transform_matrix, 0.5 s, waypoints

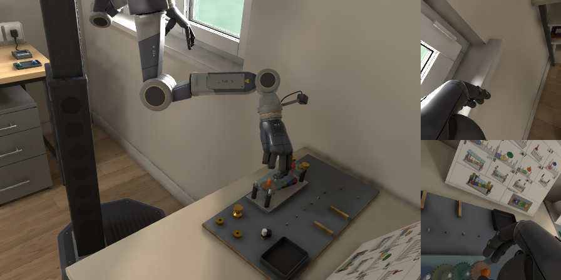R 357 -532 115, -1 0 -100, -16 -99 0, 26, tips 15 27 124, 23 67 125, 6 67 125, -10 40 66, -21 40 59. L 315 178 253, -16 6 -98, -93 34 17, 96, tips 15 12 123, 21 -106 124, 4 -106 125, -13 -107 122, -28 -104 102. Base. Camera -163 -1142 671, 39 76 -53, 91 -41 8
right matrix: 0.987 -0.163 -0.006 0.357 -0.163 -0.987 -0.002 -0.532 -0.006 0.003 -1.000 0.115; gripper: 0.026; thumb: 0.015 0.027 0.124; index: 0.023 0.067 0.125; middle: 0.006 0.067 0.125; ring: -0.010 0.040 0.066; little: -0.021 0.040 0.059
left matrix: -0.343 -0.925 -0.164 0.315 -0.939 0.338 0.058 0.178 0.001 0.174 -0.985 0.253; gripper: 0.096; thumb: 0.015 0.012 0.123; index: 0.021 -0.106 0.124; middle: 0.004 -0.106 0.125; ring: -0.013 -0.107 0.122; little: -0.028 -0.104 0.102
base: 0.000 0.000 0.000

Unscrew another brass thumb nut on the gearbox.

right matrix: 0.886 -0.464 -0.005 0.485 -0.464 -0.886 -0.004 -0.505 -0.003 0.006 -1.000 0.112; index: 0.023 0.068 0.125; ring: -0.010 0.040 0.065; little: -0.021 0.039 0.060
left matrix: -0.343 -0.925 -0.164 0.315 -0.939 0.338 0.059 0.178 0.001 0.174 -0.985 0.253
